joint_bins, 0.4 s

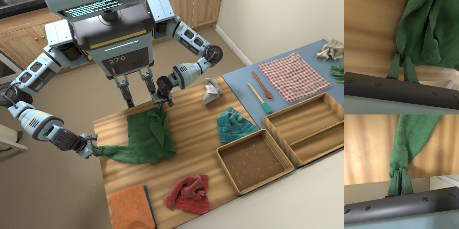R joints 102 61 -92 99 91 -66 -63, 508 -308 866, 9 26 -96, 98 14 12, 4. L joints 88 40 -91 124 65 -73 85, 352 90 818, -1 -23 -97, 0 -97 23, 11. Torso joints 435. Base. Camera 888 6 1704, -45 13 -88, 37 93 -5

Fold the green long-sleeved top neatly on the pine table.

128 128 128 128 128 128 128 14 127 130 128 128 128 129 126 17 128 128 128 128
